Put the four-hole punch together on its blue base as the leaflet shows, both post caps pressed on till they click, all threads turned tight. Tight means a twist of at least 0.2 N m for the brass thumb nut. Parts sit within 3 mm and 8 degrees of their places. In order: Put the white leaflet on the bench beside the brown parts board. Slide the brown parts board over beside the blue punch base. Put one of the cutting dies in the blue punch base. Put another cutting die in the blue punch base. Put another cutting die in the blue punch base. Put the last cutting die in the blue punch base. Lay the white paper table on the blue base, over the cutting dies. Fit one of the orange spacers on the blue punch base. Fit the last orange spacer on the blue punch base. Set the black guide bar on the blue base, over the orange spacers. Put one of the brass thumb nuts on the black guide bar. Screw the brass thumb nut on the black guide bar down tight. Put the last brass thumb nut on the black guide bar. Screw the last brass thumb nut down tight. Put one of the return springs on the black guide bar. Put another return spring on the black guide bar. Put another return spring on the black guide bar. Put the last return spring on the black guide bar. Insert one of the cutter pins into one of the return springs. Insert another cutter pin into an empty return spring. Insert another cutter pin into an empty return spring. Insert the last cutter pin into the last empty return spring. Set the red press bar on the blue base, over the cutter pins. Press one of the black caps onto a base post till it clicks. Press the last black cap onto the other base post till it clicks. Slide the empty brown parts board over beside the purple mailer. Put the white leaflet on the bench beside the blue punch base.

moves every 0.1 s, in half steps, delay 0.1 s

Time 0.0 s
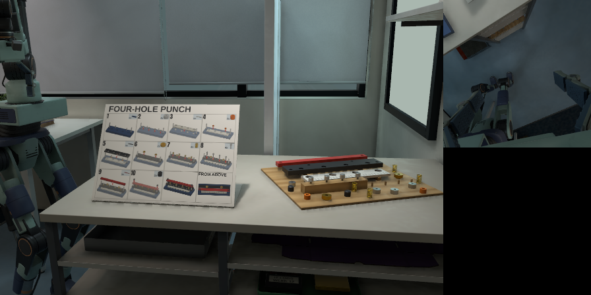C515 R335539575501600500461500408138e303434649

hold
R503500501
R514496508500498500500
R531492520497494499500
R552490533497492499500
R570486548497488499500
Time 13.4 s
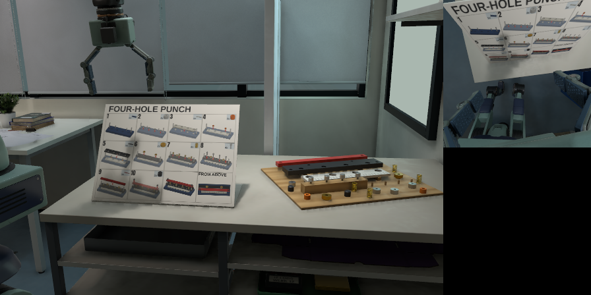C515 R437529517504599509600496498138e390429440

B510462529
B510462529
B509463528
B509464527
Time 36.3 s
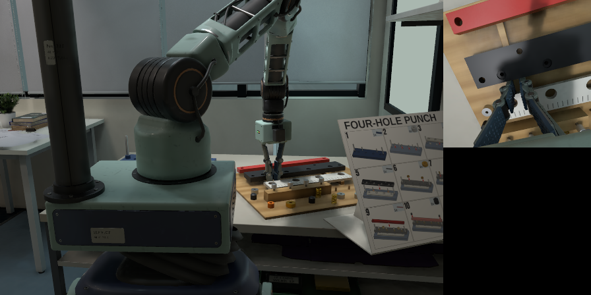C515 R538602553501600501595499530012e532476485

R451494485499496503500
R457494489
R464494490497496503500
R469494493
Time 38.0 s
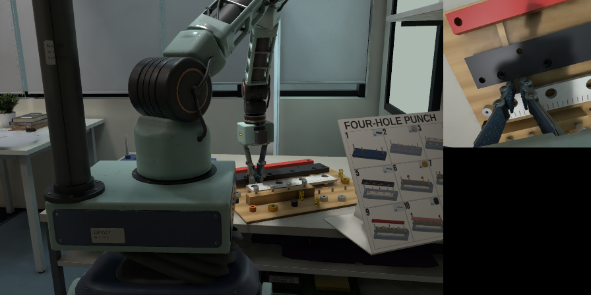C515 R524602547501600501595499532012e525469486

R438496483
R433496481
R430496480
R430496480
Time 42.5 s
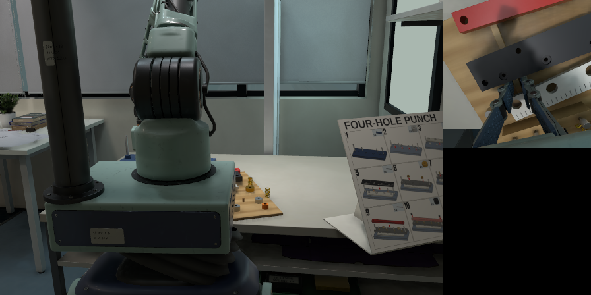C515 R449601535502600499599498512019e478461495

R501460497500498500500
R502460495500490500500
R507466484498472501500
R513474473498454501500
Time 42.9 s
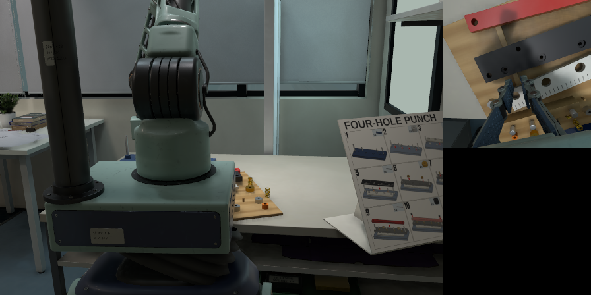C515 R449593534502600500598498518019e480456490

R518480463501436502500
R517484457501426502524
R519486454498422501500
R520488453498422501500e544488476
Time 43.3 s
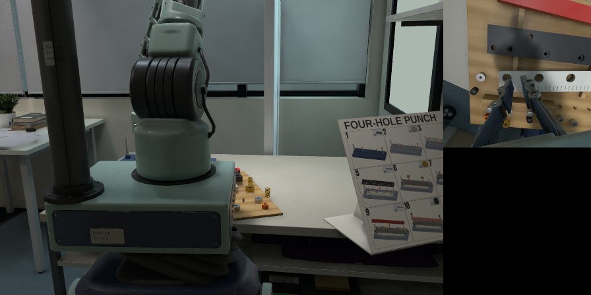C515 R453588526501600501578498563023e487451484

R520490453498420501500
R521492455498420501500
R519494456498422501500
R520496458498426501500
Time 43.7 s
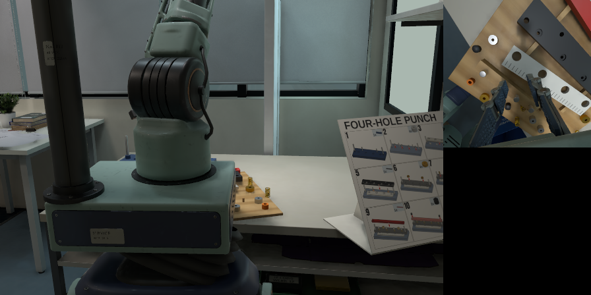C515 R458586516501600501529499596043e495448479

R518498463498434501500
R512502470498448501500
R507506480498466501500
R505508490498480501500
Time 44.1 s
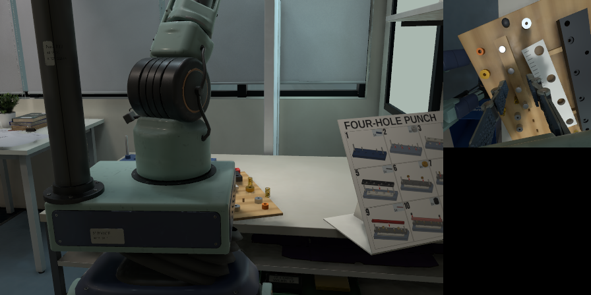C515 R461586509500600501484499599043e501446475

R502504495
R501502497500498500500
hold
hold
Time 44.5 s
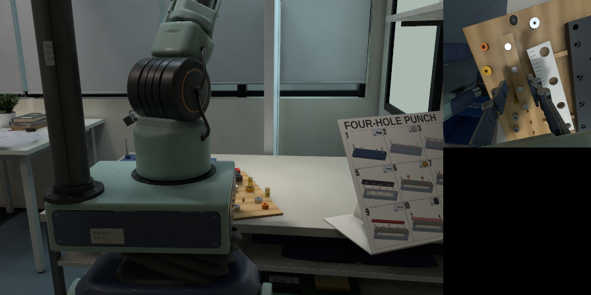C515 R462587508500600500478499598043e502447475

hold
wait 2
R500510500
R500524500
R500538500501500497500
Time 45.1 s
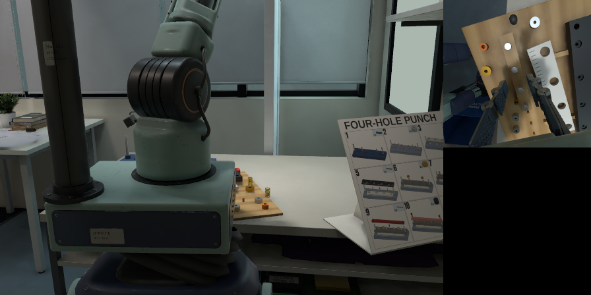C515 R462589508500600500478500598043e502447476

R501544502
R498540501e492524535
R500532500e496522527
R502524499e492514518
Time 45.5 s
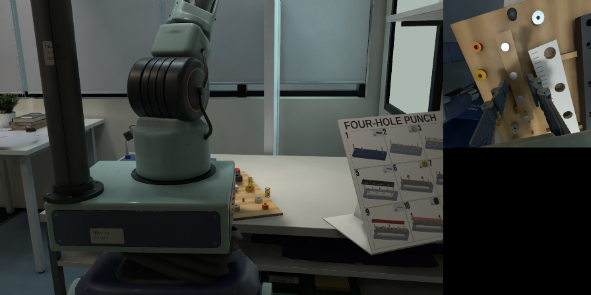C515 R461597508501600501478500598043e499452483

R500514500e493508509
R501506502e497502503
Re498500501
hold
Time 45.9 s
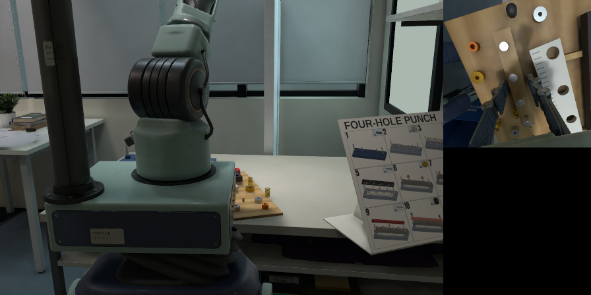C515 R462600508501600501478499598043e498454486

R500500500500500500460
R500500500500500500460
R500500500500500500460
R500500500500500500465
hold
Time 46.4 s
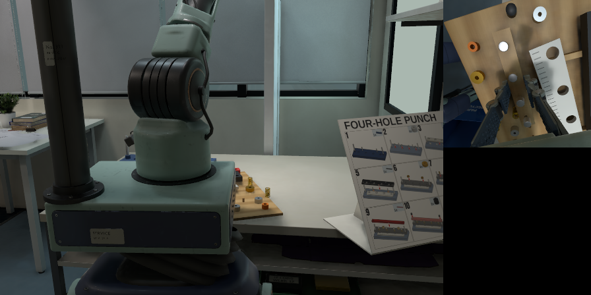C515 R462600508501600501478499598030e498454486

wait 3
R498498501500502500500
R494496502
R486496503500504500500
R481496505500506500500
R473496508501508502500
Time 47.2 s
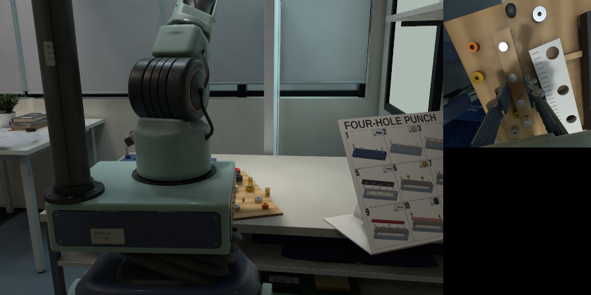C515 R462600508502600500479500598030e498454486

R473496508501508502500
R471496507501508504500
R472496506501508502500
R472496506499508503500
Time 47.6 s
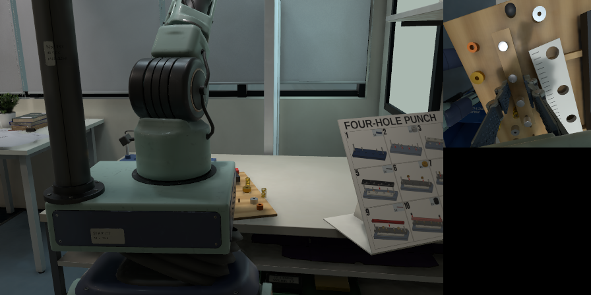C515 R457600510502600501484500599030e495455488

R471496507500510504500
R471496509501510504500
R473496508501510504500
R473496508500510504500
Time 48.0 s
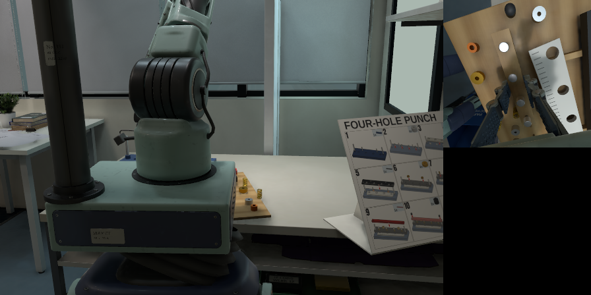C515 R453600511502600500488500599030e492456489

R475496508500510504500
R477496507
R483496505501506502500
hold
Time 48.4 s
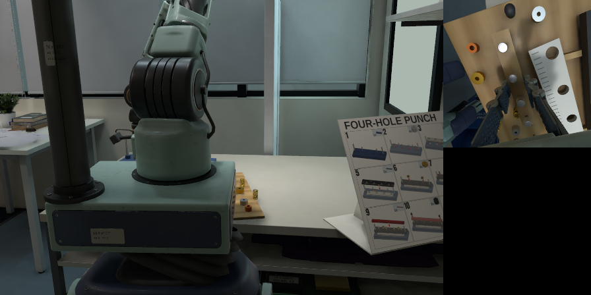C515 R450600513502600500491500600030e491457490

hold
hold
R492496501501504502500
R493496503500502500500
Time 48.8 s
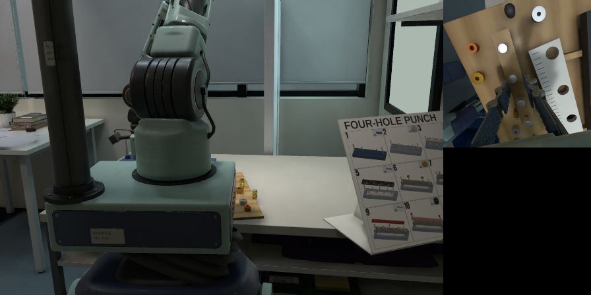C515 R450600513502600500492500600030e490457490

R487498505500504500500
R481498507500508500500
R472498511501510502500
R469498510501510504500
